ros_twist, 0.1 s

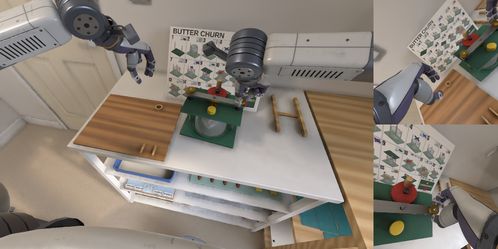R 546 -73 176, 0 0 -100, 86 -51 0, 19, tips 11 30 124, 23 64 125, 6 64 125, -9 40 61, -21 40 55. L 531 239 232, 0 0 -100, -95 32 0, 30, tips 15 -24 124, 24 -69 125, 6 -70 126, -10 -40 66, -21 -39 59. Base. Head 12 51. Camera 124 15 532, 62 13 -77, 21 -98 0

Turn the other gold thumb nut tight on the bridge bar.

right_twist: {linear: {x: 0.000, y: 0.001, z: 0.004}, angular: {x: 0.02, y: -0.01, z: -1.69}}
right_gripper: {position: 0.003}
right_thumb: {thumb_x: 0.000, thumb_y: 0.000, thumb_z: 0.000}
right_index: {index_x: 0.000, index_y: 0.000, index_z: 0.000}
right_middle: {middle_x: 0.000, middle_y: 0.000, middle_z: 0.000}
right_ring: {ring_x: 0.000, ring_y: 0.000, ring_z: 0.000}
right_little: {little_x: -0.005, little_y: -0.002, little_z: -0.015}
left_twist: {linear: {x: 0.000, y: 0.000, z: 0.000}, angular: {x: 0.00, y: 0.00, z: 0.00}}
left_gripper: {position: 0.031}
left_thumb: {thumb_x: 0.000, thumb_y: 0.000, thumb_z: 0.000}
left_index: {index_x: 0.000, index_y: 0.000, index_z: 0.000}
left_middle: {middle_x: 0.000, middle_y: 0.000, middle_z: 0.000}
left_ring: {ring_x: 0.000, ring_y: 0.000, ring_z: 0.000}
left_little: {little_x: 0.000, little_y: 0.000, little_z: 0.000}
cmd_vel: {linear: {x: 0.000, y: 0.000}, angular: {z: 0.00}}
head: {pan: 0.00, tilt: 0.00}
